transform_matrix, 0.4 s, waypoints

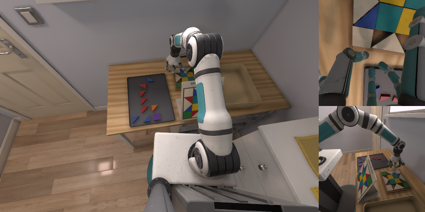R 717 113 61, 0 0 -100, -79 61 -1, 32, tips 0 -24 147, 110 -36 132, 14 19 147, -14 19 147, -113 -37 129. Base. Camera 7 190 818, 46 2 -89, 4 -100 0
matrix: -0.614 -0.789 0.005 0.717 -0.789 0.614 -0.003 0.113 -0.001 -0.006 -1.000 0.061; gripper: 0.032; thumb: 0.000 -0.024 0.147; index: 0.110 -0.036 0.132; middle: 0.014 0.019 0.147; ring: -0.014 0.019 0.147; little: -0.113 -0.037 0.129
base: 0.000 0.000 0.000

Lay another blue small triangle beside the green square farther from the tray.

matrix: -0.564 -0.825 0.001 0.658 -0.825 0.564 -0.003 0.269 0.002 -0.003 -1.000 0.052; gripper: 0.031; index: 0.113 -0.037 0.129; ring: -0.014 0.020 0.147; little: -0.112 -0.037 0.130
